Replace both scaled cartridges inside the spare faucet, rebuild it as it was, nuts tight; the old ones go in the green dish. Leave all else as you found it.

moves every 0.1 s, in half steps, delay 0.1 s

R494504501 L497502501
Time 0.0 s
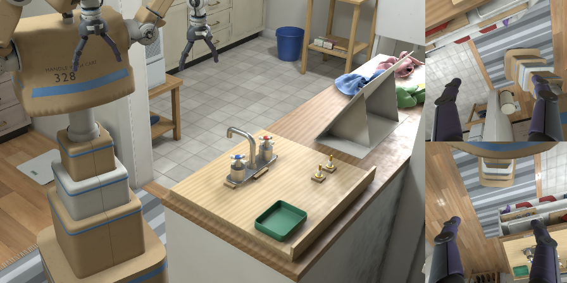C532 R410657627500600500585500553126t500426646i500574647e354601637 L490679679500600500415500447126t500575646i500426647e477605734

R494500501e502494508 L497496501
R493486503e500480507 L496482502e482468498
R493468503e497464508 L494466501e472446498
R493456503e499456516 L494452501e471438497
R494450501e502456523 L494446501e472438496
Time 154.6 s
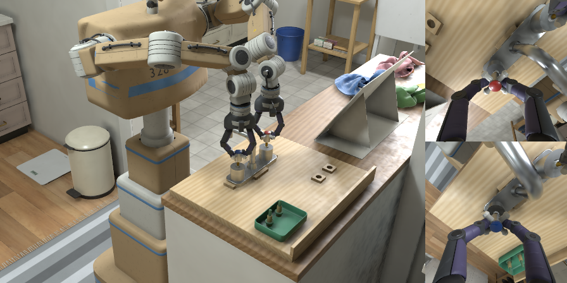C532 R522710572500600500600500508015t500484645i500515646e470626569 L547710601499600500400499492015t500515645i500483646e539620654

R496520502 L498520503
R497516501 L498516503
L498510503
hold
R496504502
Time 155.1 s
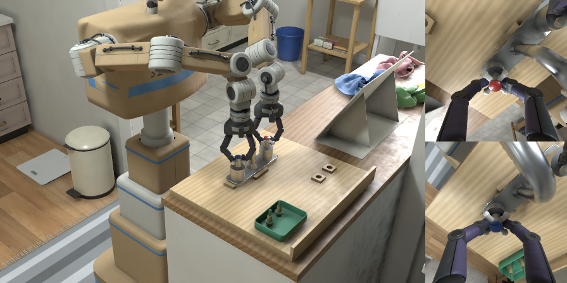C532 R522714572500600500600500508015t500484645i500515646e470628568 L547714601500600500400500492015t500515645i500483646e540623653

hold
hold
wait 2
Rt500510496i500485494 L499504504t500490496i500516494
R496506502t500501500i500499500 L499506504t500501500i500501500
Rt500498500i500502500 Lt500502500i500498500
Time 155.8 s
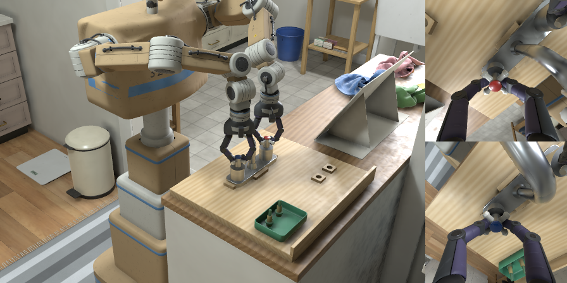C532 R522714572500600500600500508016t500483645i500516646e470628568 L547715601500600500400500492016t500515645i500483646e540623653

R498500503t500496500i500504500 L498500503t500504500i500496500
R499474502t500489500i500511500 L499474502t500510500i500490500
R496444502t500483500i500516500 L498444503t500517500i500484500
R491420503t500488501i500513501 L494420508t500513500i500488500
R485408504i500507500e481428521 L493408514
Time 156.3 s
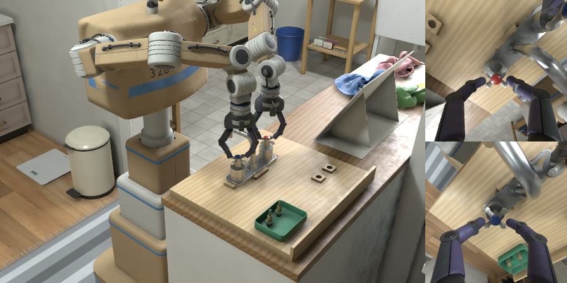C532 R522707572500600500600500508044t500469645i500529646e469625568 L547707601500600500400500492043t500530646i500471646e540620655

R471406507i500502500e470420516 L491406528
R454410508e456420504 L486410543
R433422511e441428487 L480422563e510444557
R416438511e428432478 L474438579
R406462514e425448469 L472460589
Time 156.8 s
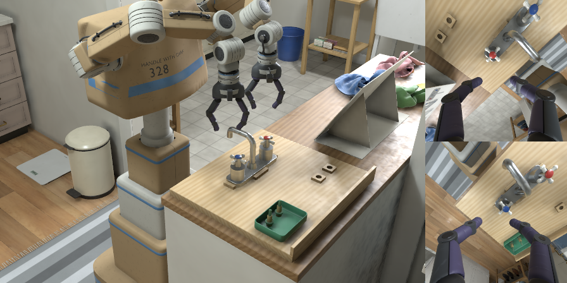C532 R512684574501600500600499508050t500466646i500533646e459606568 L543684611500600499400500492050t500534646i500467646e539603666

R406478514 L472478589
R423492511 L477492574
R448500506 L483500551
R472504503 L492504526
L496504509
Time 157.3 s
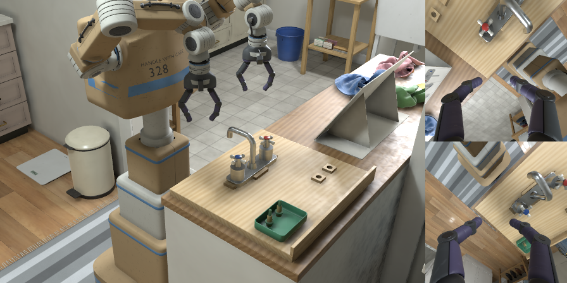C532 R493679576501600500600499508050t500466646i500533646e442598559 L538679629500600499400500492050t500534646i500467646e546597683

hold
hold
B499500500
B490500500
B475500500
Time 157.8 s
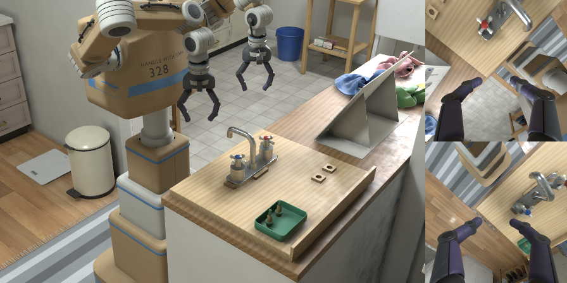C532 R493679576500600500600500508050t500466646i500533646e441598558 L538679629500600500400500492050t500534646i500467646e547597683

B462500500
B456500500
B461500499
B473500499
hold
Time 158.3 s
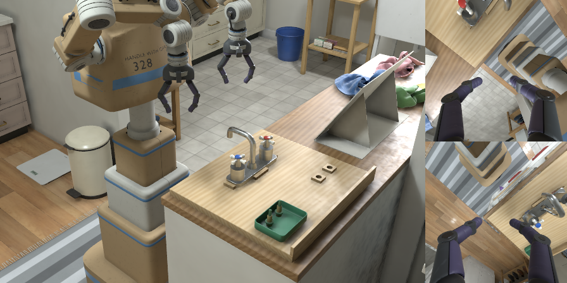C532 R476679590501600500600499508050t500466646i500533646e427598570 L522679643500600499400500492050t500534646i500467646e533597695

hold
hold
hold
hold
hold
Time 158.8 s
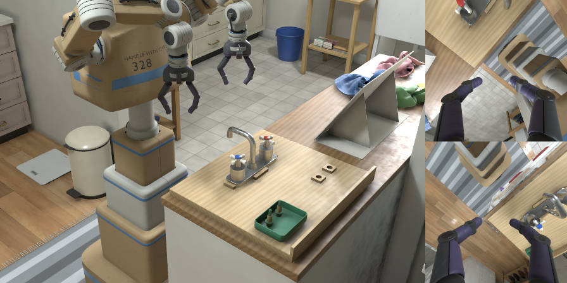C532 R477679589500600500600500508050t500466646i500533646e426598572 L522680642499600500400499492050t500534646i500467646e531597696

hold
hold
R499502502
hold
hold
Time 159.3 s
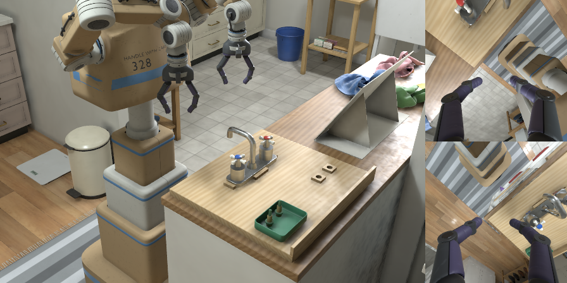C532 R477679589500600500600500508050t500466646i500533646e426598572 L522679642500600500400500492050t500534646i500467646e531597696

hold
hold
hold
hold
hold
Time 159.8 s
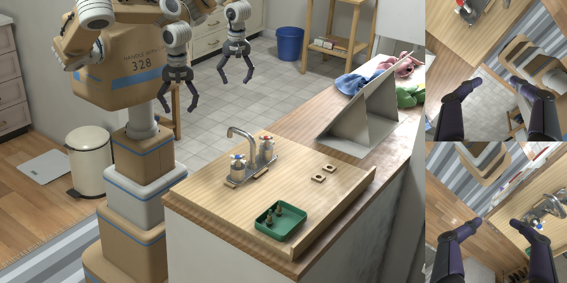C532 R477679590500600500600500508050t500466646i500533646e426598572 L522679642500600500400500492050t500534646i500467646e531597696

hold
hold
hold
hold
hold
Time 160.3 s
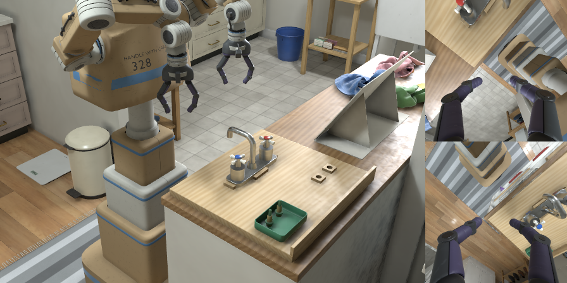C532 R477679590500600500600500508050t500466646i500533646e426598572 L522679643500600500400500492050t500534646i500467646e531597696

done
